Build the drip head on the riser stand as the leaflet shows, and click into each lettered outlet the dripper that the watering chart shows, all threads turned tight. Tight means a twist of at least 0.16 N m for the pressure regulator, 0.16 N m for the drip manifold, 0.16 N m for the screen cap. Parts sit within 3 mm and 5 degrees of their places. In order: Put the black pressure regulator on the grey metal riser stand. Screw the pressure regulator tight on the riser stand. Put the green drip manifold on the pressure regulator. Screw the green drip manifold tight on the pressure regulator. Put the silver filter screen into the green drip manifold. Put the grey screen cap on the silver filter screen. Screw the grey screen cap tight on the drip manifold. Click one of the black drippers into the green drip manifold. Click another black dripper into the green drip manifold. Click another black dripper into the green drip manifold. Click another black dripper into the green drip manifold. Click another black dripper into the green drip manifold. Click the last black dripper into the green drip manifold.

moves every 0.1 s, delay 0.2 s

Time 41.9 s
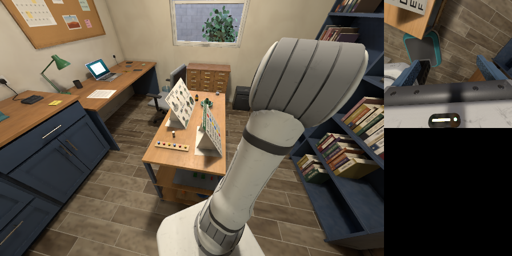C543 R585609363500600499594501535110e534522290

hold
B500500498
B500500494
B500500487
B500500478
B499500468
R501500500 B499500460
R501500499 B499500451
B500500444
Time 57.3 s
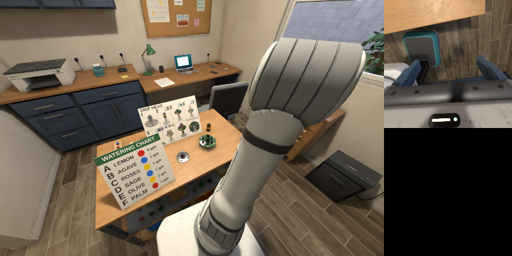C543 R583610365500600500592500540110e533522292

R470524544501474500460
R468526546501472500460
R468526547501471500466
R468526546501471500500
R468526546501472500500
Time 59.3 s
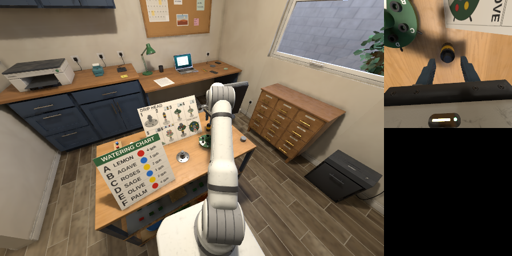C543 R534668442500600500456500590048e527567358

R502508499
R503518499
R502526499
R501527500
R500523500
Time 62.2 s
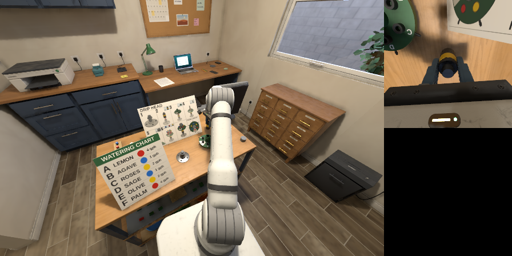C543 R532673440500600500450500587033e527568359

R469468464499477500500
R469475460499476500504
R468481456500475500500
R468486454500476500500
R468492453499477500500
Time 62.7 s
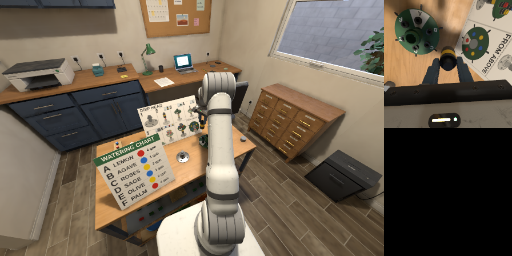C543 R518655424500600500422500562032e519548344

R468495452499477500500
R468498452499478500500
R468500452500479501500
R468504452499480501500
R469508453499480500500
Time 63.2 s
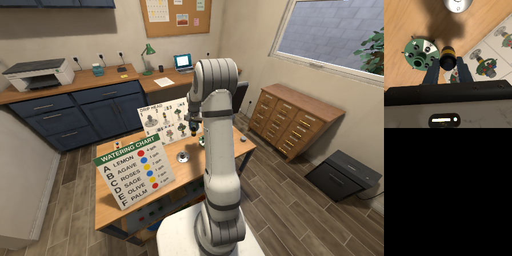C543 R501651401501600500403500526032e513535327

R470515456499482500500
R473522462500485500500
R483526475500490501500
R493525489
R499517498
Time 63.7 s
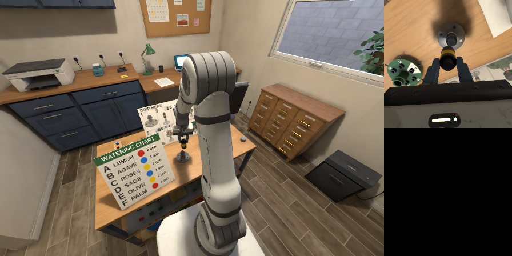C543 R486656378500600500400500493032e507531317

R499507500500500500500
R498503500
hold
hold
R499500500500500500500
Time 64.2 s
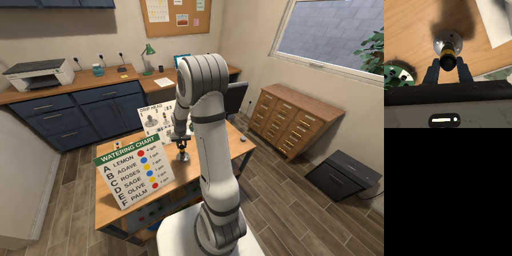C543 R484663376500600500401500489032e504532319

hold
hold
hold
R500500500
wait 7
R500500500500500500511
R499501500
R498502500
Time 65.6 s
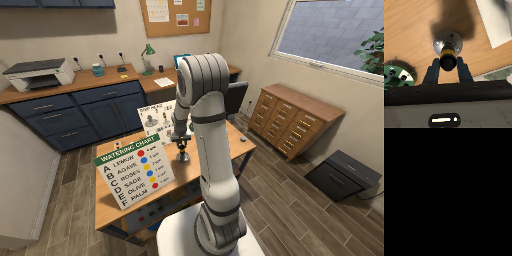C543 R485663375500600500401500489032e505532319

R499502500
hold
hold
R500500500
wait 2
R501508500
R502514500
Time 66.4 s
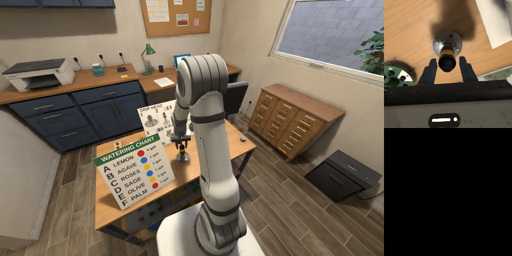C543 R484663375500600500401500489043e504533320

R501513500499501500500
hold
hold
hold
hold
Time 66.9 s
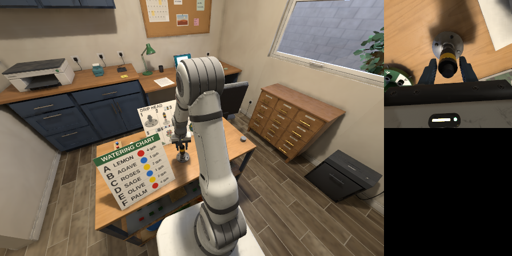C543 R484668375500600500401500490043e503534323

R500500500500500500485
hold
hold
hold
hold
hold
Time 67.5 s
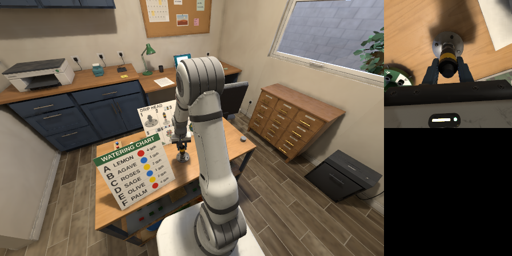C543 R484668375500600500401500490033e503534323

R500500500500500500495
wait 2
R500500500500505500500
R500500500500512500500
R500500500500522500500
R500500500500532501500
R500500500500544501500
R500500500500553500500
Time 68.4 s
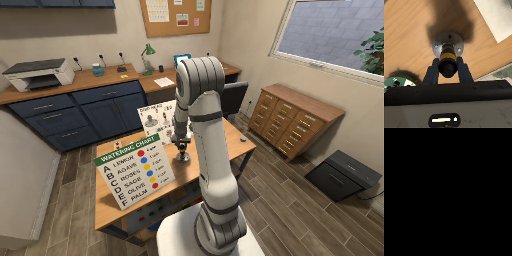C543 R485668375500600500401500511032e503534323

R500501500500557501500
R500501500500558501500
R500501500500559501500
R500501500500559501500
R500501500500559501500
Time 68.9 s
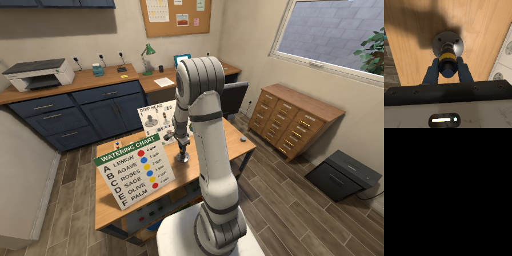C543 R485668375500600500450501587032e503534323

R500501500500559501500
R500501500500559501500
R500501500500558501500
R500501500500558501500
R500501500500559501500
